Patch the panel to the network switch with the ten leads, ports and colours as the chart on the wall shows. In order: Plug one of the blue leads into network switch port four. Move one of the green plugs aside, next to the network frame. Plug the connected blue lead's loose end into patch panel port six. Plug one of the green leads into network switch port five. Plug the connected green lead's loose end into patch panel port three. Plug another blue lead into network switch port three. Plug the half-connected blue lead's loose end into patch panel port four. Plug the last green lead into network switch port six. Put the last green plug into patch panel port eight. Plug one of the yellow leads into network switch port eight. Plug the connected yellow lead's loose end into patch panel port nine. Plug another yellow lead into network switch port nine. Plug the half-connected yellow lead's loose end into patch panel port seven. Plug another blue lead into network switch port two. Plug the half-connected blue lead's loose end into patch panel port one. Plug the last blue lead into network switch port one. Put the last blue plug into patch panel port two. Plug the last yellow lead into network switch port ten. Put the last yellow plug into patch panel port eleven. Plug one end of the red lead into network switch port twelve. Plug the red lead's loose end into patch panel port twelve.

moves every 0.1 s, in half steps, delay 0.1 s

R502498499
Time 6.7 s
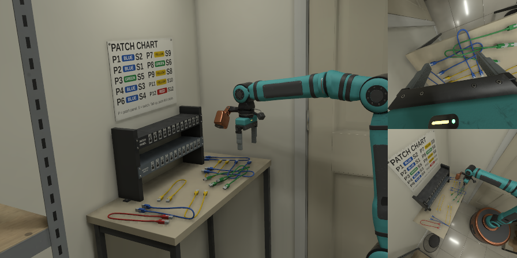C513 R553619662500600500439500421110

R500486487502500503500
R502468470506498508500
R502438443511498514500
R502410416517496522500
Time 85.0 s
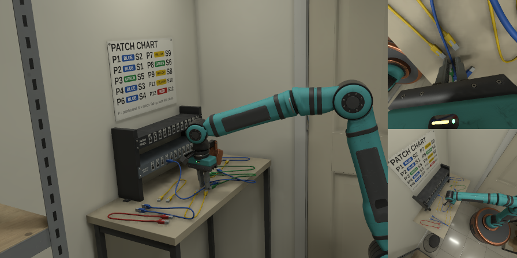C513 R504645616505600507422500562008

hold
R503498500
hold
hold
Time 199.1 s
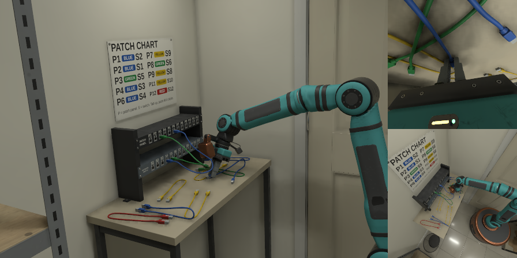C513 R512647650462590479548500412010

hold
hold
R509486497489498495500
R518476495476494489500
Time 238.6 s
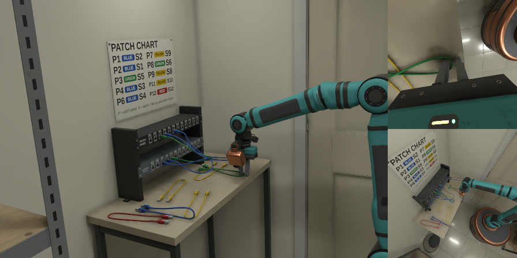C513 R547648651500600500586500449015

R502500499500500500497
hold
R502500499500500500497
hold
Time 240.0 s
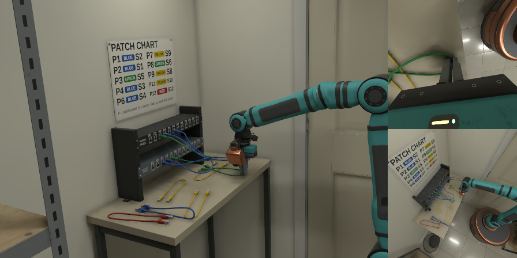C513 R547645652500600500586500449005

R484418509500502500500
R477402511500504500500
R470386516500506500500
R462372518500510500500
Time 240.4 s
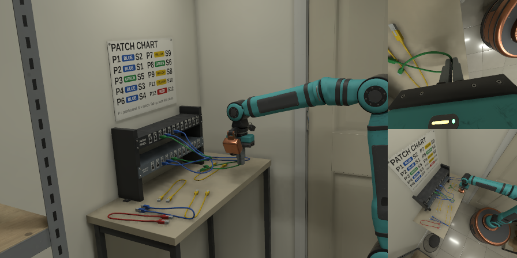C513 R543631653500600500585500448005

R454362521500514500500
R448358523500520500500
R442358524500526500500
R442366521500538500500
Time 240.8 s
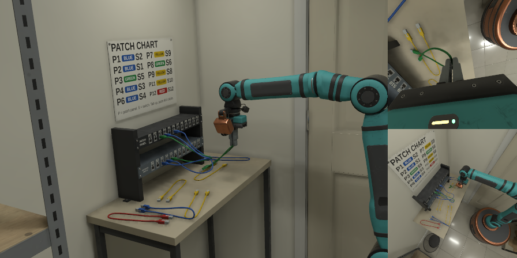C513 R535610657500600500580500440005

R443376518500550500500
R451392510500562500500
R459406503500574500500
R470424495500586500500
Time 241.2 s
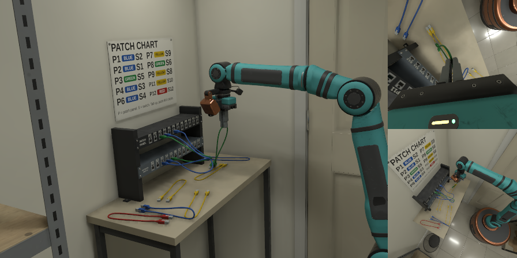C513 R527592659500600500558500419005

R478440489500596500500
R490458481502604501500
R497474473502608501500
R505486470500606500500
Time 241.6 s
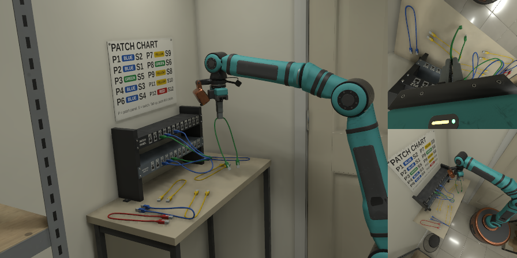C513 R524584657500600500508500400005

R508490471500602500500
R510494473500592500500
R509494476500580500500
R508496480500566500500
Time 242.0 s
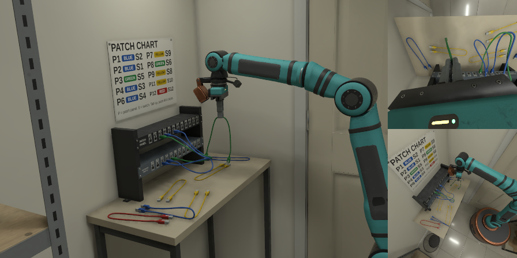C513 R525583653500600500457500410005

R506496484500552500500
R505498488500538500500
R504496492500524500500
R504496495500514500500
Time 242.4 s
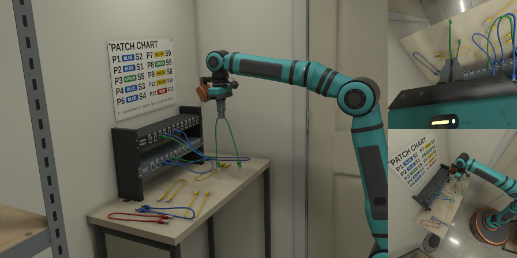C513 R526583651500600500436500423005

hold
R503498497
hold
hold
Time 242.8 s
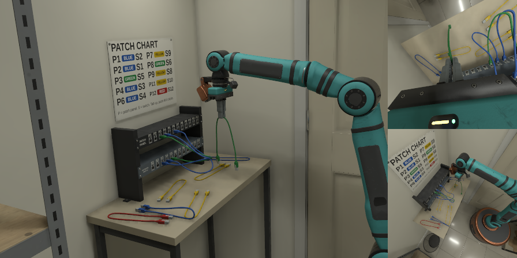C513 R526583651500600500434500425005

hold
hold
R511514509
R519532518
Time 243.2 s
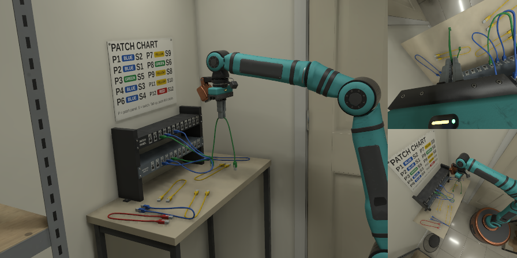C513 R526584651500600500434500425005

R529548530
R536554538501502502500
R550556552
R563554569
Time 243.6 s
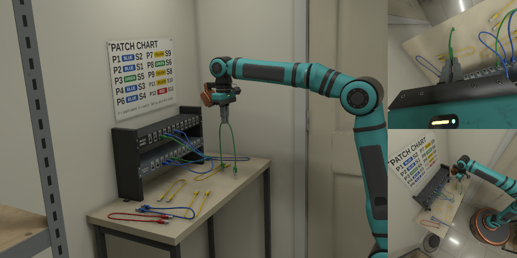C513 R531592656500600500434500425005

R576554583
R582556590
R582562590
R580570587
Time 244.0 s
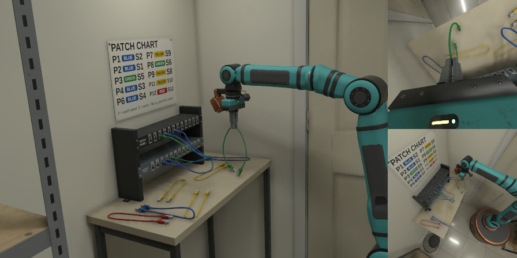C513 R543601670499600500434499425005

R576582582
R572592578
R564602569
R557610562
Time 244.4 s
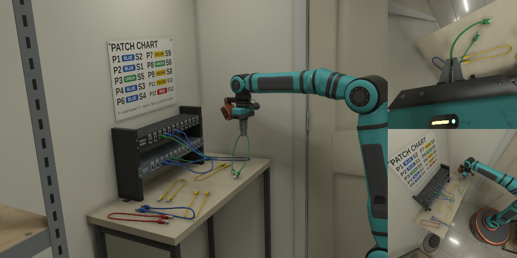C513 R554615683500600500434499425005

R547614550
R539616541
R527608527
R519600515
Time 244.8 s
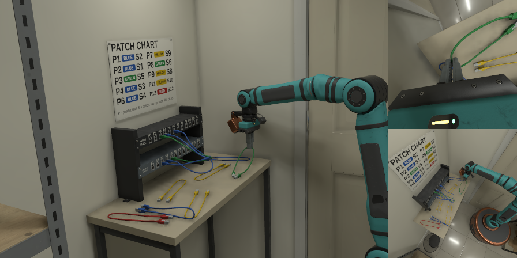C513 R561634690500600500434500425005

R510586505
R504572502
R501548499
hold
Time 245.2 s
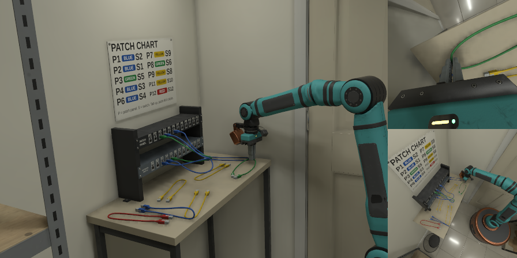C513 R562646691500600500434500425005

hold
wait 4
R500498497
hold
R499498499
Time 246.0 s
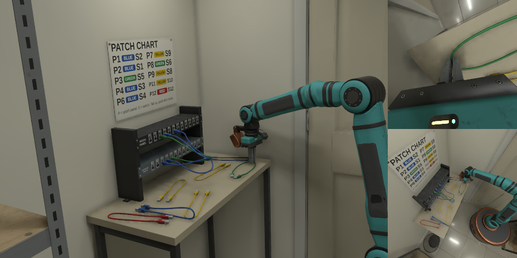C513 R562647691500600500434500425005

hold
hold
R500498497500500500518
R500492497500498500500
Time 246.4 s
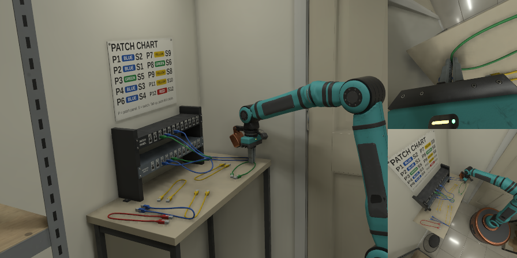C513 R561647691500600500434500425006

R499470496
R498444491503490503500
R489426478508466512500
R477420461514436522500
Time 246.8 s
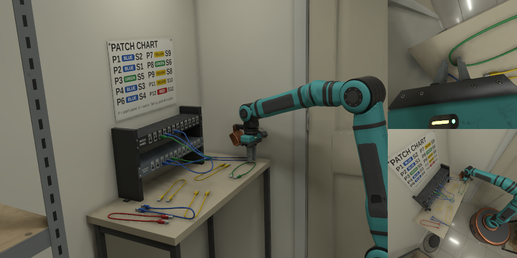C513 R561643691499600501436500423023

R469426448516412533500
R463436438516398542500
R461446437511392546500
R461450435505390549500
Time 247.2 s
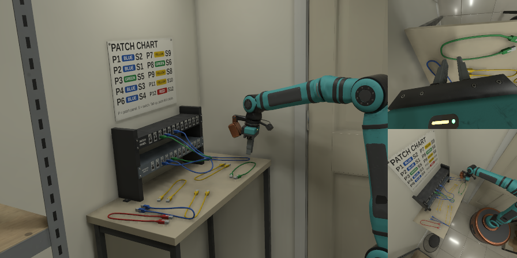C513 R556632683480598503477499403023

R461454435498392549500
R462454434490392548500
R463456438484396544500
R465458442480402540500
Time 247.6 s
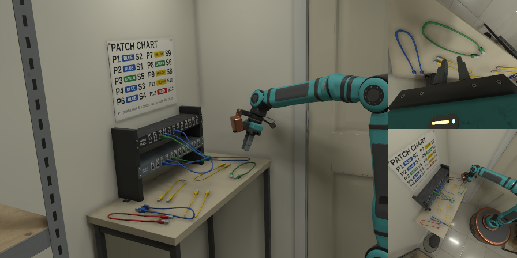C513 R550625673460590484535500407023

R472464452479420530500
R479472463482438521500
R489480476487462513500
hold
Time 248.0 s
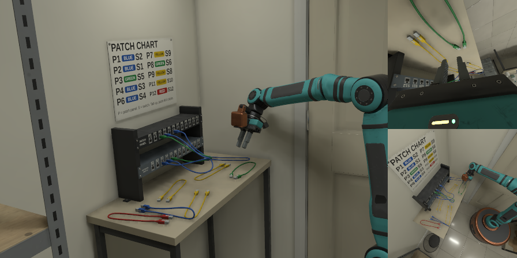C513 R545620666458581458571500430023

R499494493496492504500
hold
R500498497
hold
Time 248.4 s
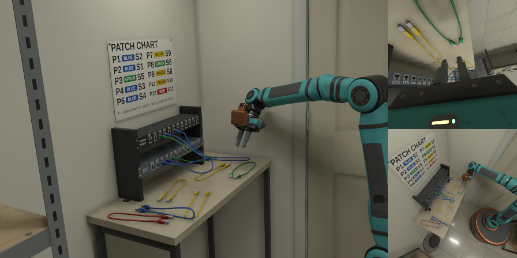C513 R545619665459579454575500434023

R500498494
R498504480497502503500
R495510459493506507500
R491520430488510511500
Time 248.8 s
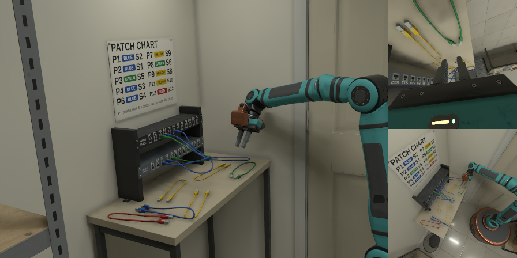C513 R545620663458578453574500433023

R488530409484512515500
R489552412485512514500
R492570431488510511500
R496574459493506507500
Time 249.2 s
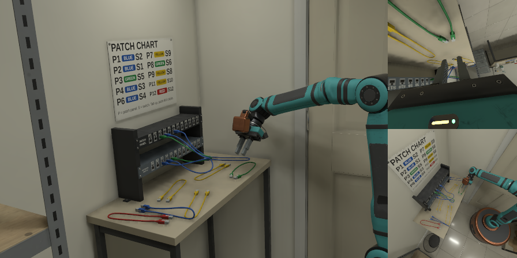C513 R543627650450571450570500429023

R498564479
R501540490
R501520496
hold
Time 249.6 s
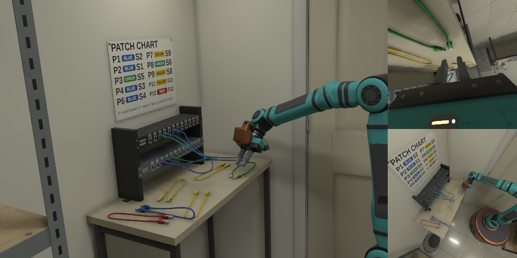C513 R542635648448569450569500428023

hold
hold
hold
R496522493497502503500
R490544487496504504500
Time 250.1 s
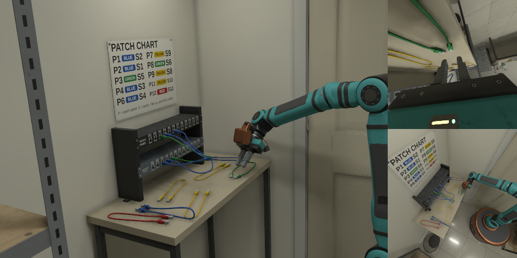C513 R542636647448569450569500428023

R487558485496504504500
R485556486
R491538489
R495520493
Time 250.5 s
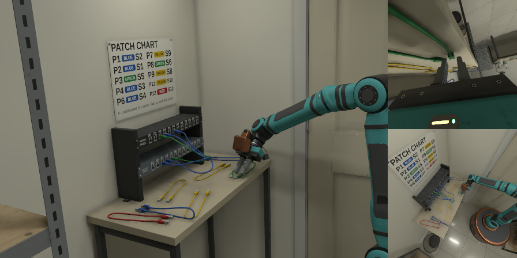C513 R540645646445567449568500427023

hold
hold
hold
R501498499500500500477
hold
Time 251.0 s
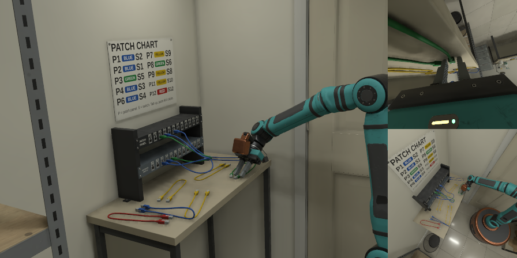C513 R540646645445567449568500427023

hold
hold
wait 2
R499470499
R499440499501502501500
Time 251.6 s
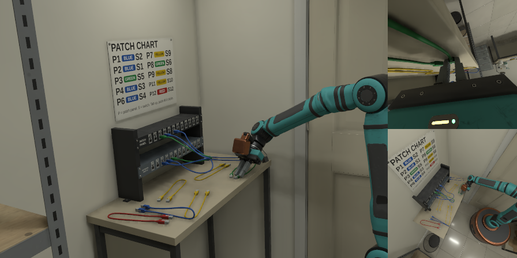C513 R540646645445567449568500426013

R496400502501508501500
R490372505500518503500
R482346511499530501500
R474328515499542502500
